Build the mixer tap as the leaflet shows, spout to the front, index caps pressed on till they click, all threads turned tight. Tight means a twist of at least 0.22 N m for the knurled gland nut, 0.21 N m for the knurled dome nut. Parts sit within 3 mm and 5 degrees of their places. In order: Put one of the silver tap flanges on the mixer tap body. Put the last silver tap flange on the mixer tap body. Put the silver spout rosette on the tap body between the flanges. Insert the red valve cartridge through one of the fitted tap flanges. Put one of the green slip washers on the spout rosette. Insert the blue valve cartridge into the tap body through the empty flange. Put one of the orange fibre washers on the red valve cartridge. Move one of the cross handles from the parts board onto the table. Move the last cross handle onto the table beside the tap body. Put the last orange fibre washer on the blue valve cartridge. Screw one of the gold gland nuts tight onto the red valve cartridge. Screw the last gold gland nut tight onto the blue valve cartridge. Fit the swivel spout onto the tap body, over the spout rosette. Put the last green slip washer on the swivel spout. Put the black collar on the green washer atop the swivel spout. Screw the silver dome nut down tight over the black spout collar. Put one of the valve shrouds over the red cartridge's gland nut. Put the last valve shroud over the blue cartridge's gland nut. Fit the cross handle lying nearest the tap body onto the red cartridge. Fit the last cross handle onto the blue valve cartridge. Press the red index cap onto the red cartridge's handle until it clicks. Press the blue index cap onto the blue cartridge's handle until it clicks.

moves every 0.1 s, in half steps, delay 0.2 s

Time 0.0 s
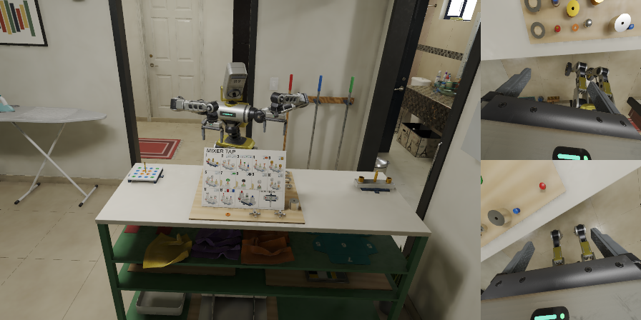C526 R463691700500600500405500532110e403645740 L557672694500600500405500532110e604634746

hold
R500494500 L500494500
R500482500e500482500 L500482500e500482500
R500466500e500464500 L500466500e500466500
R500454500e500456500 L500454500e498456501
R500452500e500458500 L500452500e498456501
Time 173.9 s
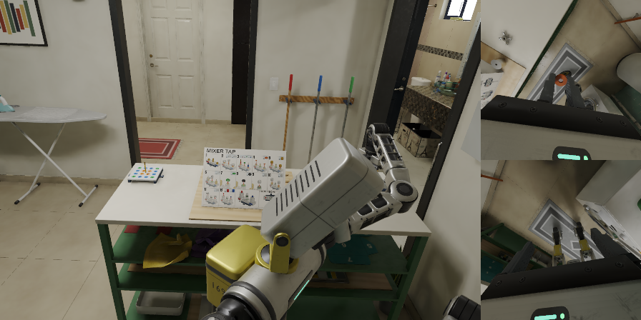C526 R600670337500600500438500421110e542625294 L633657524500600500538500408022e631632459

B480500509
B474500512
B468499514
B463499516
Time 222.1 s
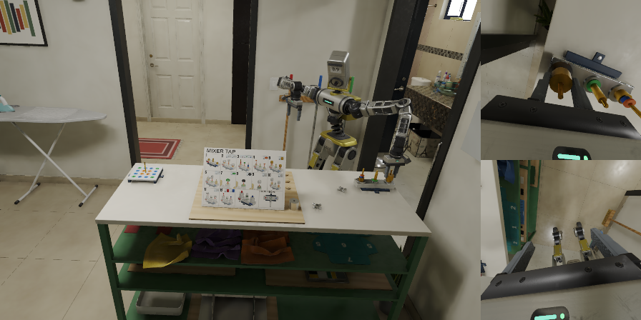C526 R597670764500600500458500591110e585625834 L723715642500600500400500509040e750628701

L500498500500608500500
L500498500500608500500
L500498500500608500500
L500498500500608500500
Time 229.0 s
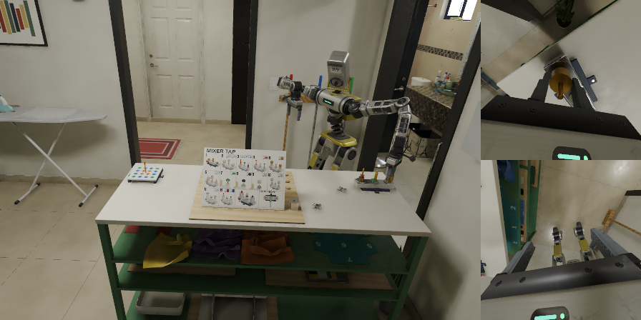C526 R597670764500600500458500591110e585626834 L723715642500600500410500457040e748626700

L500500500500616500500
L500500500500614500500
L500500500500614500500
L500500500500616500500
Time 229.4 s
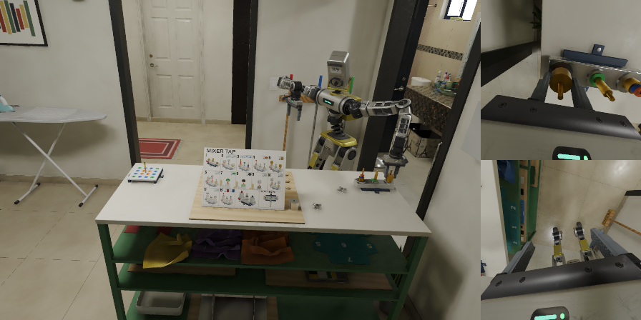C526 R597670764500600500458500591110e585626834 L723715642500600500409500541040e750629701

L500500500500616500500
L501500502500614500500
L501500502500614500500
L500500500500616500500
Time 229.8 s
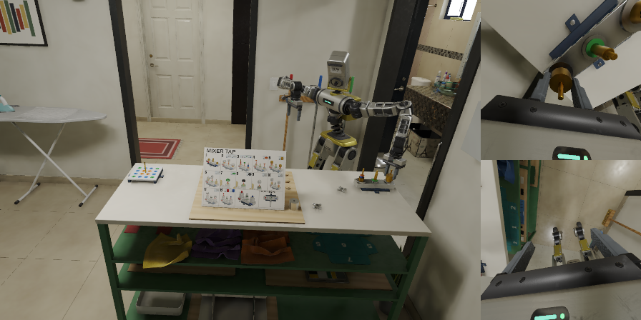C526 R597670764500600500458500591110e585626834 L723715642500600500462500592040e752631701

L500500500500616500500
L501500502500616500500
L501500502500614500500
L501500502500614500500
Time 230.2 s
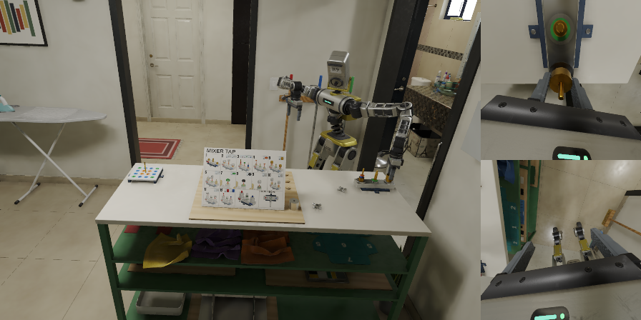C526 R597670764500600500458500591110e585626834 L723715642500600500546500589040e753633702

L501500502500616500500
L500500500500612500500
L500500500500594500500
L501500502500570500500
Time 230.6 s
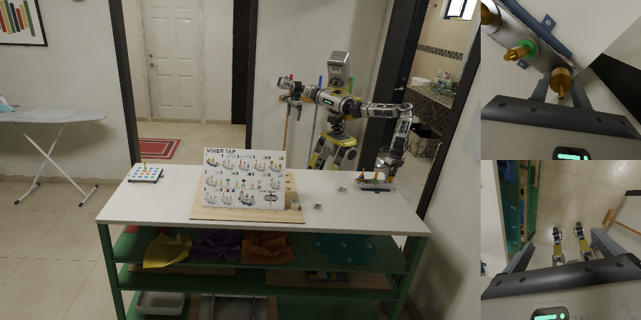C526 R597670764500600500458500591110e585626834 L723715642500600500599500515040e754635702

L501500502500538500500
hold
L501500502500502500500
hold
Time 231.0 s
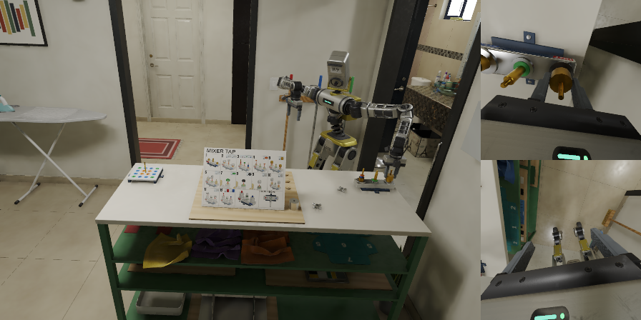C526 R597670764500600500458500591110e585626834 L723715642500600500600500491040e754636702

hold
L501500502500500500510
hold
L500500500500498500500
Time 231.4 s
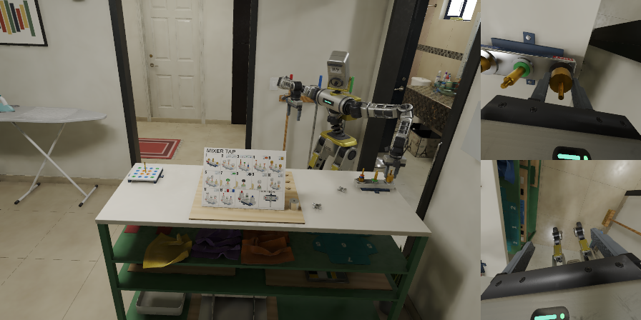C526 R597670764500600500458500591110e585626834 L723715642500600500599500490050e754636702

hold
L499500498500496500500
L500500500500474500500
L500500500500446500500
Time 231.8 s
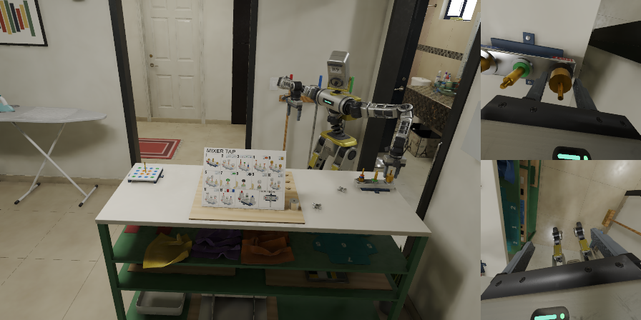C526 R597670764500600500458500591110e585626834 L723715642500600500600500492050e754636702

L500498500500416500500
L500498500500396500500e499498498
L500500500500388500500
L500502500500386500500
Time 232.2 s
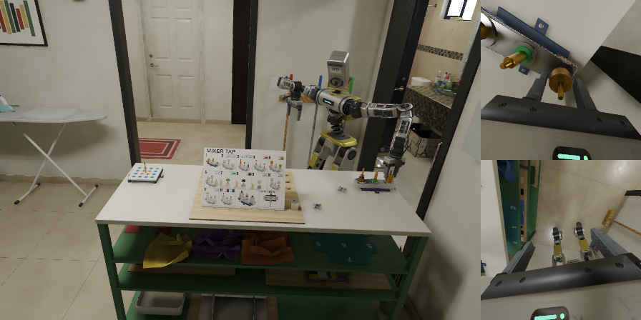C526 R597670764500600500458500591110e585625834 L723715642500600500583500556050e753635702

L500500500500384500500
L500500500500384500500
L500500500500384500500
L500500500500386500500
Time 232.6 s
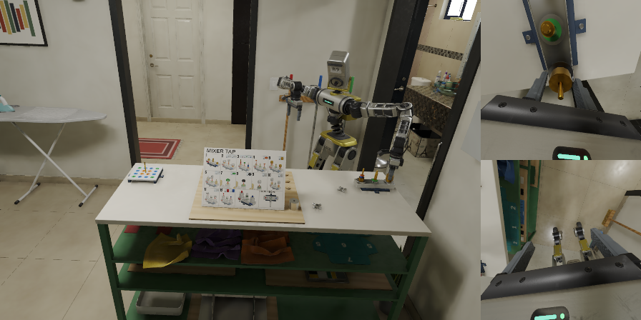C526 R597670764500600500458500591110e585625834 L723715642500600500510500599050e753633702

L500500500500386500500
L500500500500384500500
L500500500500384500500
L500500500500386500500
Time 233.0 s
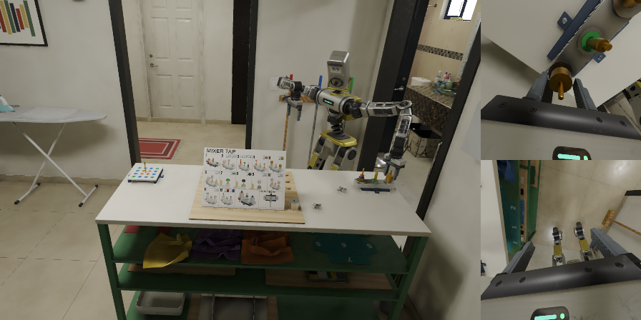C526 R597670764500600500458500591110e585625834 L723715642500600500431500572050e751630701

L500500500500386500500
L500500500500384500500e496494498
L500500500500384500500
L500500500500386500500
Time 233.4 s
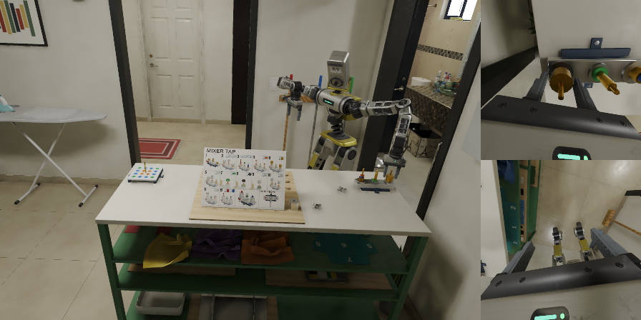C526 R597670764500600500458500591110e585625834 L723715642500600500400500494050e750628700

L499500498500386500500
L500500500500384500500
L500500500500384500500
L500498500498386501500
